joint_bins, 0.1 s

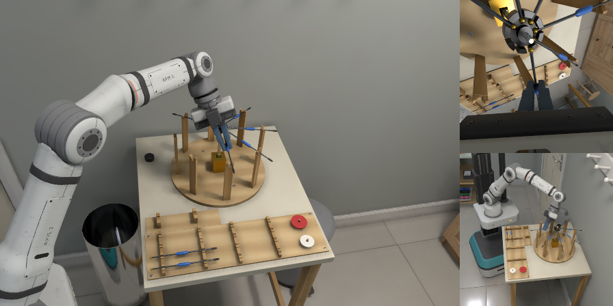R joints -27 32 70 -31 83 146, 649 168 182, 18 -48 -86, 88 -32 37, 7. Torso joints 285. Camera 235 -482 880, 40 61 -69, 87 -50 6

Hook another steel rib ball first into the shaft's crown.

128 128 130 129 125 129 0 128
